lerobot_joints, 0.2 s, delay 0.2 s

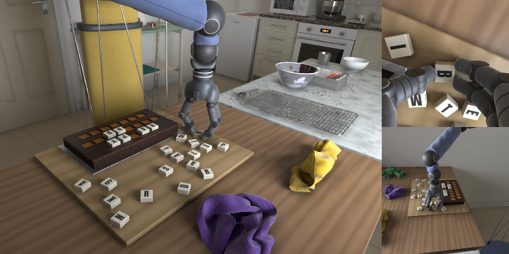R joints 68 27 -99 91 -71 -20 123, 709 -85 35, 1 0 -100, 88 48 1, 24, tips 0 -25 177, 15 22 178, -15 22 178. Torso joints 884. Base. Camera 1334 -627 475, -69 56 -46, 61 79 4
{"j1.pos": 68.2, "j2.pos": 27.0, "j3.pos": -98.7, "j4.pos": 90.7, "j5.pos": -71.0, "j6.pos": -20.4, "j7.pos": 123.1, "grip.pos": 16, "thumb_x.pos": 0.0, "thumb_y.pos": -25.3, "thumb_z.pos": 176.7, "index_x.pos": 15.2, "index_y.pos": 21.6, "index_z.pos": 178.5, "middle_x.pos": -15.2, "middle_y.pos": 21.8, "middle_z.pos": 178.2, "t1.pos": 884.3, "forward.pos": 0.0, "left.pos": 0.0, "turn_left.pos": 0.0}

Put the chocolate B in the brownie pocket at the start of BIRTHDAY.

{"j1.pos": 69.3, "j2.pos": 28.2, "j3.pos": -98.3, "j4.pos": 93.5, "j5.pos": -72.5, "j6.pos": -20.0, "j7.pos": 126.0, "grip.pos": 6, "thumb_x.pos": 0.0, "thumb_y.pos": -18.5, "thumb_z.pos": 174.8, "index_x.pos": 15.2, "index_y.pos": 18.5, "index_z.pos": 177.2, "middle_x.pos": -15.2, "middle_y.pos": 17.8, "middle_z.pos": 177.1, "t1.pos": 884.4, "forward.pos": 0.0, "left.pos": 0.0, "turn_left.pos": 0.0}
